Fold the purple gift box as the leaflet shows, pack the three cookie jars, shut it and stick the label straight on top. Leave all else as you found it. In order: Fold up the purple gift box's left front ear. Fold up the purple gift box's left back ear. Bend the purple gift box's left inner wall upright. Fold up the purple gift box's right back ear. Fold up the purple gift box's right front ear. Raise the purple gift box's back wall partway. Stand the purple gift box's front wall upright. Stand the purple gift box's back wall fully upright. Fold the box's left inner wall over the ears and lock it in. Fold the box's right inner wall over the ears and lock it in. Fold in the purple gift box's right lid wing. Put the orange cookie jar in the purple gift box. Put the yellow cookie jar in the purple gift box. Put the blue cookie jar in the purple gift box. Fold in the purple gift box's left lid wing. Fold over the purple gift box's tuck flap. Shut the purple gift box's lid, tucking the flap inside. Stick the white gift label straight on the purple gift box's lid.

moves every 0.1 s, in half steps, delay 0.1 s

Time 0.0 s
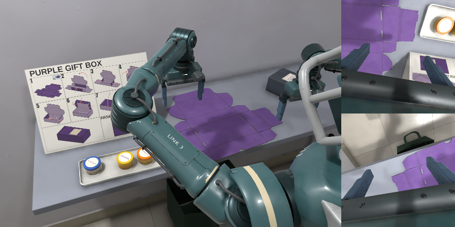C538 R603644431500600501403500477110e677601421 L509634440500600500403500477110e477590372

hold
B501497503
B502490512
B504482522
B505477527
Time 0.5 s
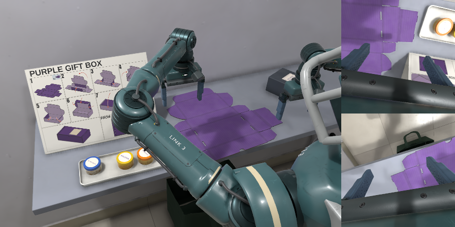C538 R603644433500600501403500474110e677601423 L508634439500600500403500474110e478590371

B505477527
B504482522
B502490513
hold
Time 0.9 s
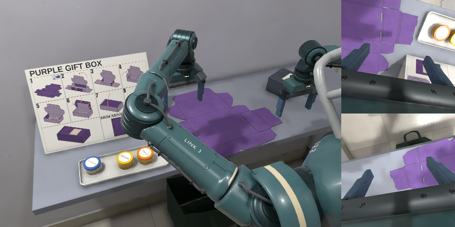C538 R604645438500600501405500467110e678601434 L509634437500600500406500467110e484590367

hold
hold
hold
hold
R500498500 L500498500
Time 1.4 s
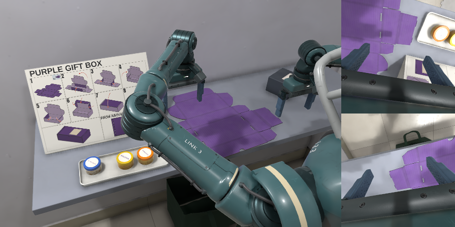C538 R603644437500600501406500467110e678601435 L509634436500600500406500467110e484590366

R500488500e500488500 L500488500e500488500
R500472500e500472500 L500472500e500472500
R500458500e500460500 L500458500e500460500
R500452500e500456500 L500452500e500456500
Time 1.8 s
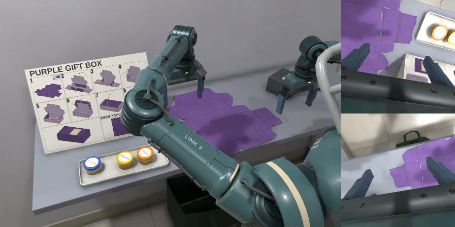C538 R603640437500600501406500467110e678598435 L509630436500600500406500467110e484587366

R500452500e500454500 L500452500e500454500
R500458500e500456500 L500458500e500456500
R500468500e500462500 L500468500e497462499
L500486500e497482499
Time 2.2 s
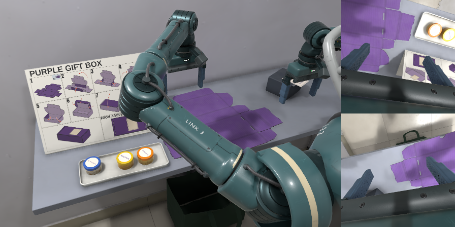C538 R603630437500600501406500467110e678588435 L509620436500600500406500467110e484577366

R500498500 Le500496500
hold
hold
hold
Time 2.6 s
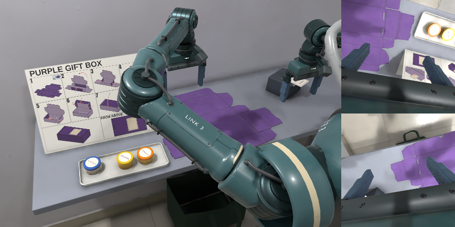C538 R603629437500600501406500467110e678585435 L509619436500600500406500467110e484574366

hold
R499502498
R497504495497504502500
R491506489490508504500e500500500
R485510483485512507500
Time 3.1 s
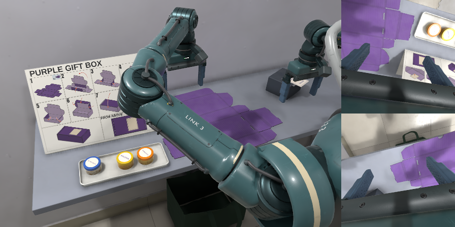C538 R603630437499600499405498469110e678586435 L509619436500600500406500467110e484574366

R481512477480516510500e500502500
R478514471474520511500e504502500
R471514468470526512500e503504501
R466514464463532513500e504506500
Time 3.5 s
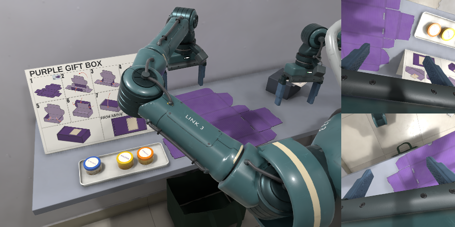C538 R598632431490598483402487483110e678586435 L509619436500600500406500467110e484574366

R459508464458540512500e503508501
R454502467453546512500e503508501
R448498473448552511500e503508501
R445492482444560509500e503510501
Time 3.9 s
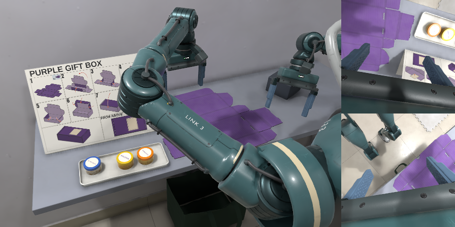C538 R589634423472586457404479521110e679587435 L509619436500600500406500467110e484574366

R439488496439566507500e503510501
R436486514435572505500e509512499
R437488534430580501500e509514499
R441492560425586497500e509514499
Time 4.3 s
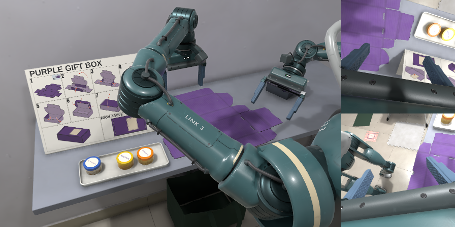C538 R575631424442559444430499572110e679590435 L509619436500600500406500467110e484574366

R445496586424590495500e503512501
R443486601426588498500e497506502
R435458601433582506500e489500505
R427426592441576515500e478490506
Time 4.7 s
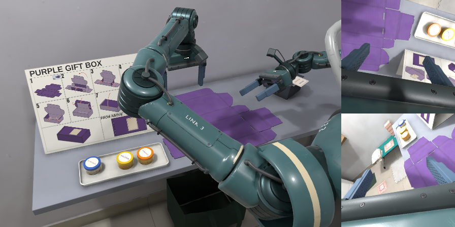C538 R562628443412534467487549586110e680592435 L509619436500600500406500467110e484574366

R427410583445570517500
R438410578442566517500
R452420574441564518500
R465436569438562514500
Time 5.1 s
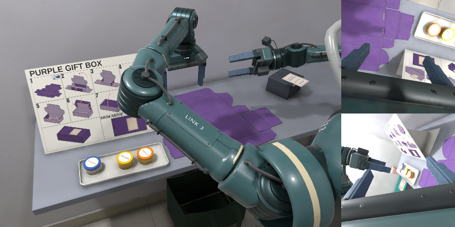C538 R547610461402517507518583553110e674589437 L509619436500600500406500467110e484574366

R477454559436560511500e467482504
R487470548434558510500e467486504
R498490534434556508500e467488504
R504502521435554505500e469488503
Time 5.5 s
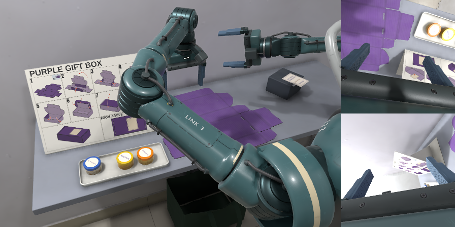C538 R543602474411522541522597496110e667585438 L509619436500600500406500467110e484574366

R511518507434552500500e468488501
R524532504435554498500e468490501
R539552514434560496500e473498502
R552570524432566497500e473510505
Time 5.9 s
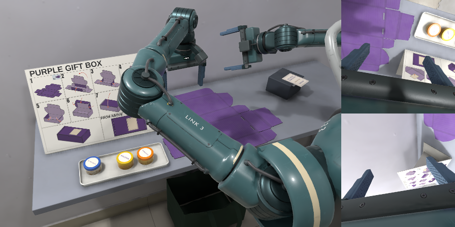C538 R547607476432547556509581443110e660582438 L509619436500600500406500467110e484574366

R562578528432572497500e474520507
R567578517437572497500e476524507
R569570502441572496500e483522506
R572558491443570495500e493522504
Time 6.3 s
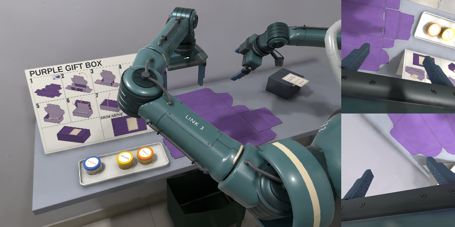C538 R560624481463577552470543415110e655586439 L509619436500600500406500467110e484574366

R570546485447566498500
R567534480451562497500
R561524477457558496500
R553516475462550495500e502516503
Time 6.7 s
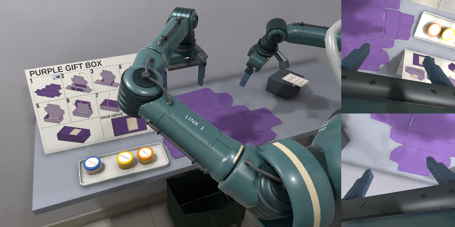C538 R575633477486595530431512429110e655590440 L509619436500600500406500467110e484574366

R544512473467542492500e506516501
R536510475472534493500e506512501
R530504479478528495500e501506502
R523502484482522494500e503510501
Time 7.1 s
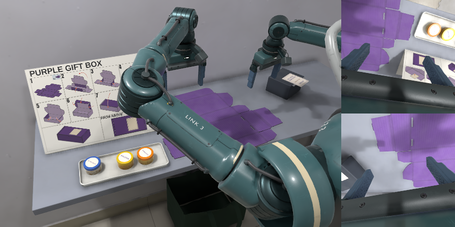C538 R585636472496600509412501452110e656593440 L509619436500600500406500467110e484574366

R516500488488516496500e503506501
R510502494492508498500
hold
R500500500499500498500
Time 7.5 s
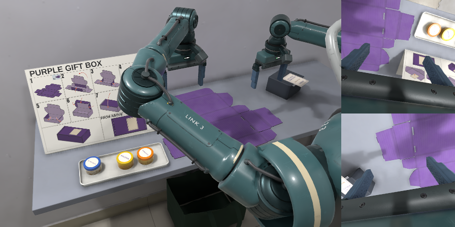C538 R588636469499600500408499461110e657594441 L509619436500600500406500467110e484574366

hold
hold
R499516510500500500460 L503524489500500500460
R495534519500500500460 L508548479500498500460
